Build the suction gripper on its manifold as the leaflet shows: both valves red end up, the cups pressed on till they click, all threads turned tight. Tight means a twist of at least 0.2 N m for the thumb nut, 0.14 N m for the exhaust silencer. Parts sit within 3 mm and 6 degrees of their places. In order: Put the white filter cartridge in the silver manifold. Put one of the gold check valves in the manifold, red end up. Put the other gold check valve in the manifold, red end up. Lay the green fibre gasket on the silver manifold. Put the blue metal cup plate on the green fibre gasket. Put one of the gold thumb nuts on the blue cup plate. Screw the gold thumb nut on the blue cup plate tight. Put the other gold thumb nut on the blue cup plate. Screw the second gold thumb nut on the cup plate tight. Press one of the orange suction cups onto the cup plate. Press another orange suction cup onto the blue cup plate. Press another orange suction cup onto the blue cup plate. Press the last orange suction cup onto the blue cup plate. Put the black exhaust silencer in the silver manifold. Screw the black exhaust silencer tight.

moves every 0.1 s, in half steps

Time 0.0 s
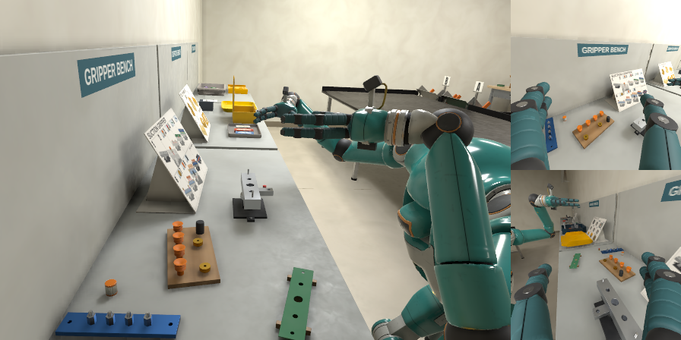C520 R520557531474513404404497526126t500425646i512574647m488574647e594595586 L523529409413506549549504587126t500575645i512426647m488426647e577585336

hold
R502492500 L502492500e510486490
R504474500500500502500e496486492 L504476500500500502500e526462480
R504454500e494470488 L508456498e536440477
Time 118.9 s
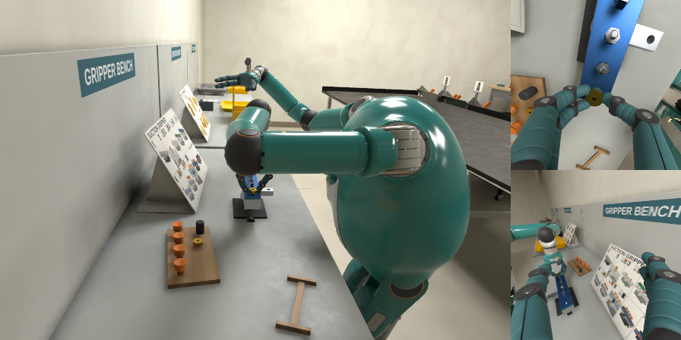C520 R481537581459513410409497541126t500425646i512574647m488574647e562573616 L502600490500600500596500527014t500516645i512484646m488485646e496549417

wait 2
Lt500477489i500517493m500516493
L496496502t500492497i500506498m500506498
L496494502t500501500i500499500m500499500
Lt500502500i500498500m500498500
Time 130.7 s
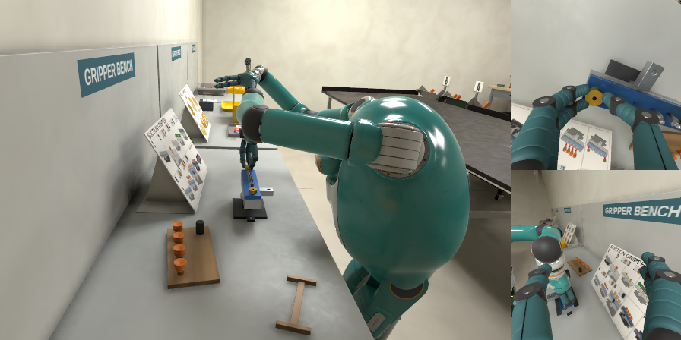C520 R481537581459513410409497541126t500425646i512574647m488574647e562574616 L499599538500600496532497405017t500517646i512483646m488483646e503545466

hold
L500500502500504500500t500491497i500505499m500506499
Lt500492497i500504499m500505499
Lt500493497i500503499
Lt500494498i500502499m500503499
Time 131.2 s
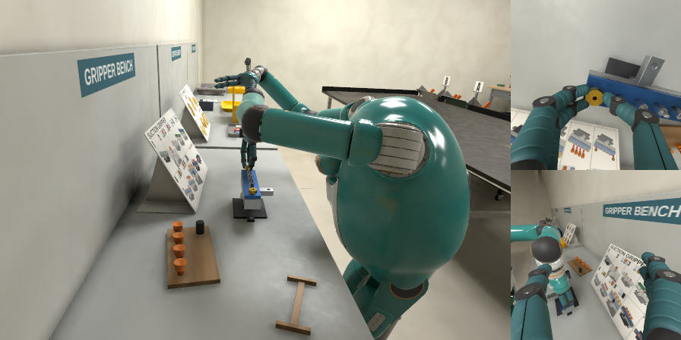C520 R481537581459513410409497541126t500425646i512574647m488574647e562574616 L499599538499600496528497404017t500518646i512484646m488484647e503545466

L500498500500498500500t500498500i500501500m500501500
L500494500498488500500t500501500i500499500m500499500
L500494502498452502500t500502500i500498500m500498500
L500496504496414504500t500503500i500497500m500497500
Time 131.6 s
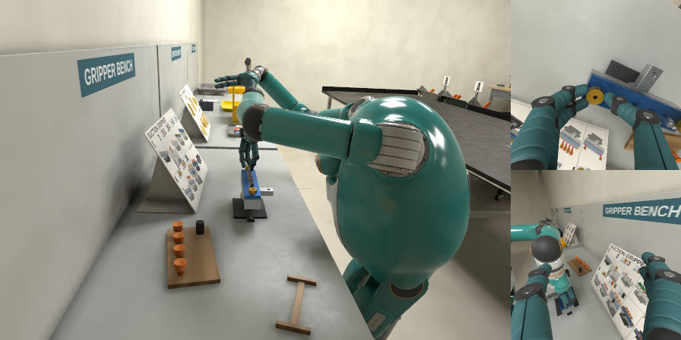C520 R481537581459513410409497541126t500425646i512574647m488574647e562574616 L499598539500600495550496414022t500521647i512482646m488482647e503544467

L500498502495396507500t500503500i500496500m500496500e510502517
L500498502495392509500t500502499i500498500m500497500
L500500502495392511500t500502499
L500500502493394511500t500501499
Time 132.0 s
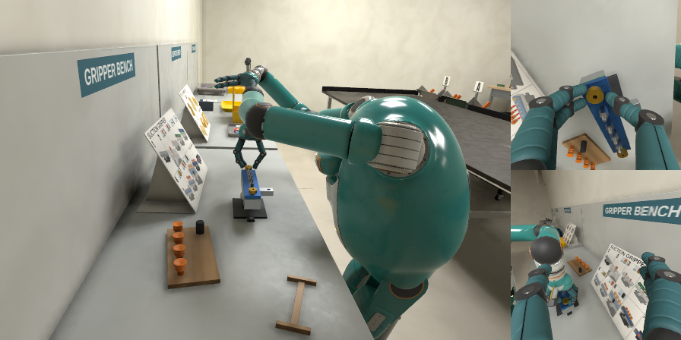C520 R481537581459513410409497541126t500425646i512574647m488574647e562573616 L499598539500599490597497476027t500523646i512479646m488479647e505544470

L498500502493394513500i500499501
L498500502496392515500
L500500500498392514500t500499500
L500500500500394516500
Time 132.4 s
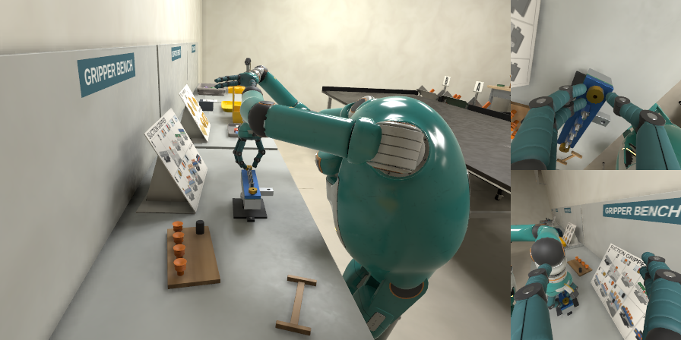C520 R481537581459513410409497541126t500425646i512574647m488574647e562574616 L499598539501599486585506553028t500523645i512478647m488479647e507544473

L500500502500394516500
L498500502500394516500
L498500500500394516500e500506500
L500500500502394518500
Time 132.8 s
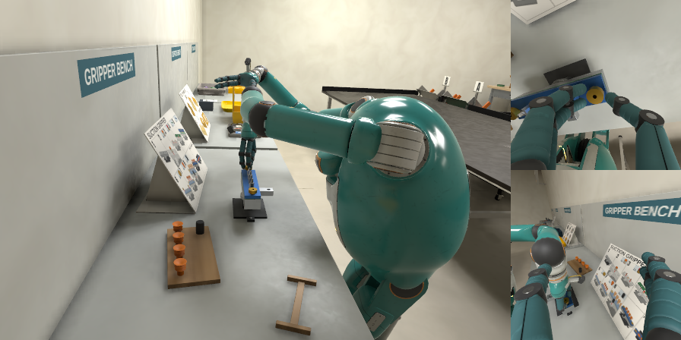C520 R481537581459513410409497541126t500425646i512574647m488574647e562574616 L498598539501599486521513597027t500522645i512478647m488479647e507544474

L500502500502392516500
L498500500500392516500
L498500500500394516500
L500500500500394516500
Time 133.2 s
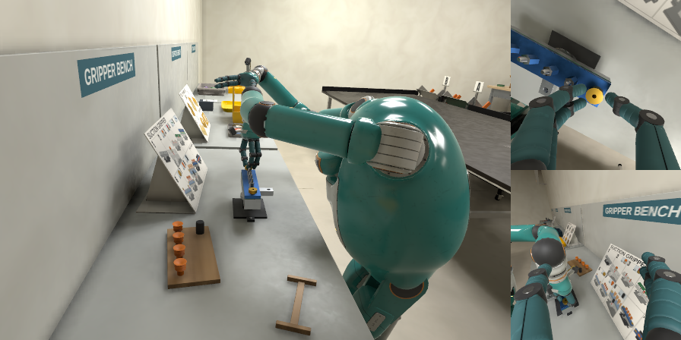C520 R481537581459513410409497541126t500425646i512574647m488574647e562574616 L498598540501599486444512582027t500522645i512478647m488479647e507544474

L500500498500392516500
L500500498500392516500
L500502498502394516500
L500502500502394516500
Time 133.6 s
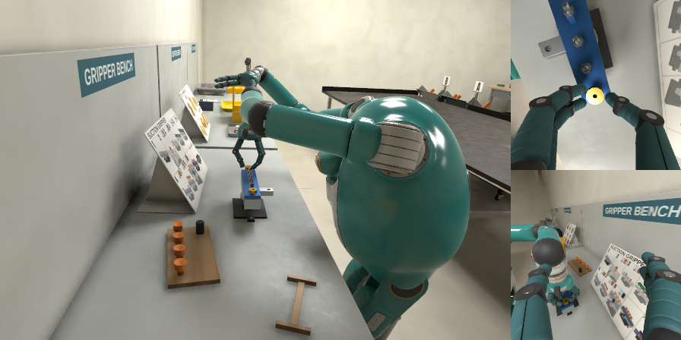C520 R481537581459513410409497541126t500425646i512574647m488574647e562574616 L498598539501599487401503516027t500522645i512478647m488479647e507544473

L498502498500394516500e500508500
L500502498500394516500
L502504500500392516500
L500502500500392516500
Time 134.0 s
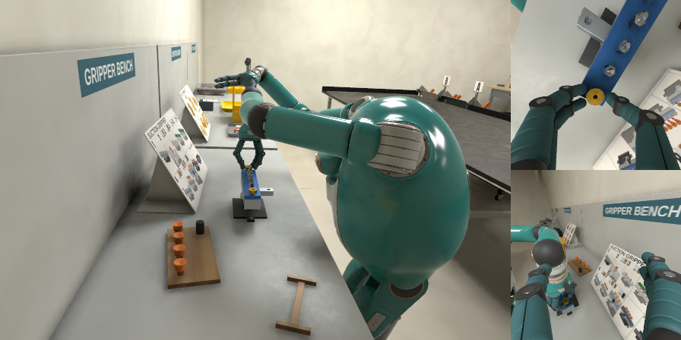C520 R481537581459513410409497541126t500425646i512574647m488574647e562574616 L498599539501599486420493441027t500522645i512478647m488479647e507545473

L500502500500394516500
L500502500502400516500
L500502500501438510500
L500502498500478504500
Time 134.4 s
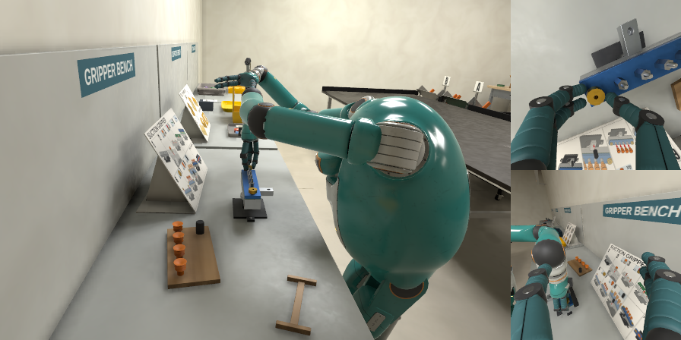C520 R481537581459513410409497541126t500425646i512574647m488574647e562574616 L498599539501599486465487407027t500522645i512478647m488479647e507545473

L500500498500496500500
L500500500
hold
Lt500496500i500505500m500505500
L500500500500502500500t500495500i500506500
